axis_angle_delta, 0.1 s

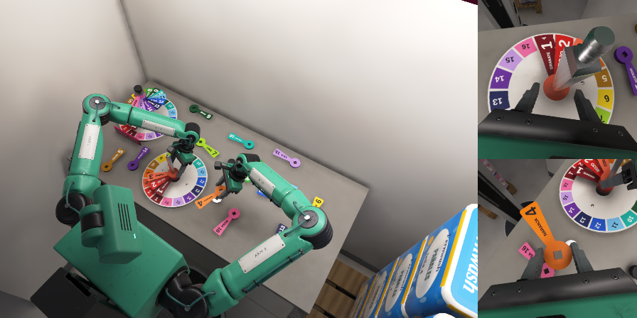R 480 -19 142, -39 37 -84, 69 73 0, 49. L 475 235 72, -52 17 -84, 31 95 0, 64. Base. Camera 14 -452 1371, 43 31 -84, 58 -81 -1

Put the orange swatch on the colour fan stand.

right position: -0.4 5.3 2.7; rotation: 0.01 -0.01 -1.00 11.8; gripper: 4.2
left position: 3.5 1.7 1.7; rotation: -0.01 0.05 1.00 1.0
base: 0.0 0.0 0.0
